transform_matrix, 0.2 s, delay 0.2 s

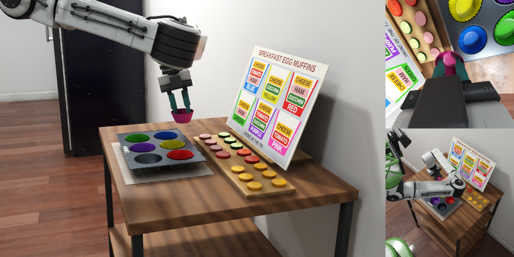R 685 201 95, 22 -12 -97, -97 -12 -21, 29. Base. Camera 699 -1043 442, 1 95 -31, 100 -1 0
matrix: 0.093 -0.971 0.221 0.685 -0.986 -0.121 -0.116 0.201 0.139 -0.207 -0.968 0.095; gripper: 0.029
base: 0.000 0.000 0.000

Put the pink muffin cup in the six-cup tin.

matrix: 0.003 -0.984 0.181 0.653 -0.990 -0.029 -0.138 0.109 0.141 -0.178 -0.974 0.094; gripper: 0.032
